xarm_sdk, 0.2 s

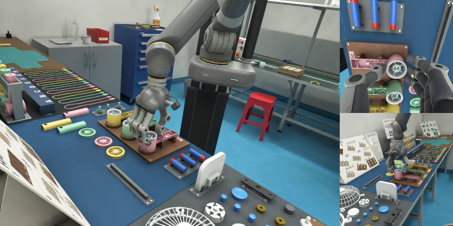R 486 -187 77, 4 -1 -100, 82 -58 4, 51, tips 0 -37 176, 30 33 178, 0 37 179, -30 32 178. Base. Camera 1206 -52 502, -90 -10 -42, -16 98 12
arm.set_servo_cartesian([485.5, -186.7, 76.7, 177.6, -0.7, 54.7])
arm.set_gripper_position(287)
arm.move_thumb(0.0, -37.4, 176.0)
arm.move_index(30.3, 32.9, 177.7)
arm.move_middle(0.0, 37.3, 178.5)
arm.move_ring(-30.3, 32.4, 177.8)
base.move(0.0, 0.0, 0.0)

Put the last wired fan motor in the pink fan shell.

arm.set_servo_cartesian([485.4, -186.8, 76.5, 177.6, -0.7, 54.7])
arm.set_gripper_position(204)
arm.move_thumb(0.0, -36.0, 175.9)
arm.move_index(30.3, 33.2, 177.7)
arm.move_middle(0.0, 35.2, 178.5)
arm.move_ring(-30.3, 32.7, 177.7)
base.move(0.2, 0.0, 0.0)
